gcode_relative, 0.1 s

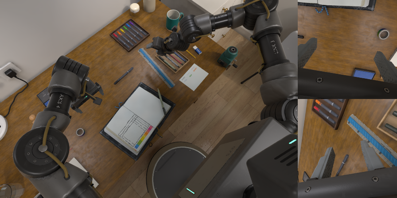R 651 -311 141, 64 7 -77, -59 -60 -55, 51. L 624 107 192, 0 0 -100, 0 100 0, 110. Camera 261 107 929, 24 -24 -94, -70 -71 0

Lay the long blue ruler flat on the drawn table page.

T1 G91 G1 X-3.7 Y1.0 Z-6.7 A-2.8 B4.0 C4.2 S50.7
